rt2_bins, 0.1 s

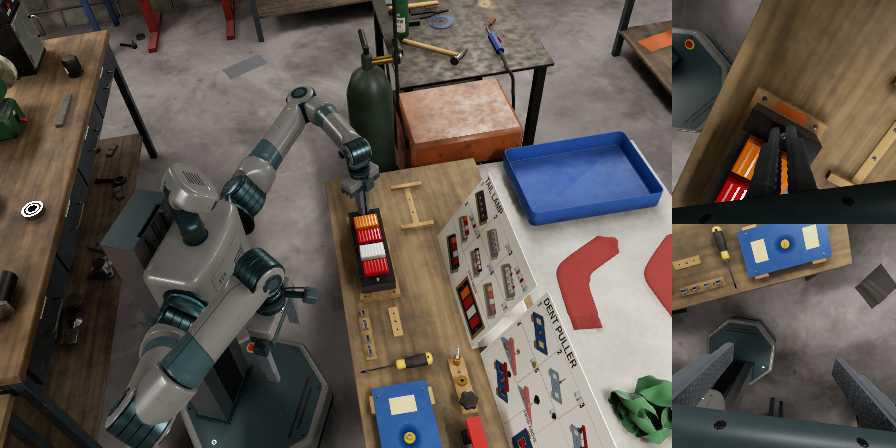R 417 -299 446, 0 0 -100, 0 -100 0, 128. L 381 434 75, 0 0 -100, 50 87 0, 7. Base. Camera 805 -856 1541, -25 62 -75, 96 26 -11

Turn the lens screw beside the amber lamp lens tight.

0 128 128 128 128 128 128 0 128 128 128 128 128 128 255 128 128 128
